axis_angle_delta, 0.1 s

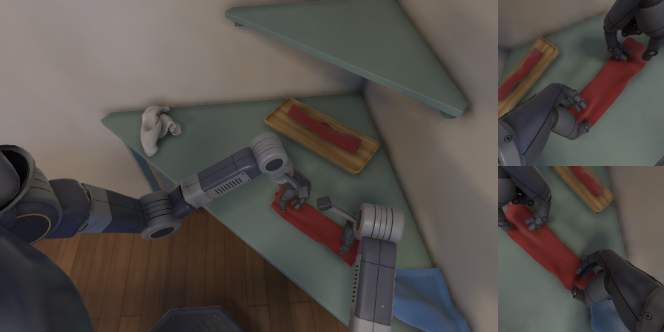R 518 -168 36, -30 0 -95, 93 21 -30, 26, tips 15 26 124, 24 67 125, 6 68 125, -10 40 66, -22 39 60. L 516 2 33, -31 0 -95, -91 28 30, 26, tips 15 -26 124, 23 -67 125, 6 -68 125, -10 -40 66, -22 -39 59. Base. Camera 163 -210 776, 41 42 -81, 67 -74 -5

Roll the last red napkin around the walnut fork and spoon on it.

right position: -0.1 0.0 -0.2; rotation: 0.09 -0.98 0.19 0.1; gripper: 2.7; thumb: 0.0 0.0 0.0; index: 0.0 0.0 0.0; middle: 0.0 0.0 0.0; ring: 0.0 0.0 0.0; little: 0.1 0.0 -0.1
left position: -0.1 0.0 -0.3; gripper: 2.6; thumb: 0.0 0.0 0.0; index: 0.0 -0.1 0.0; middle: 0.0 0.0 0.0; ring: 0.0 0.0 -0.1; little: 0.0 0.0 0.0
base: 0.0 0.0 0.0
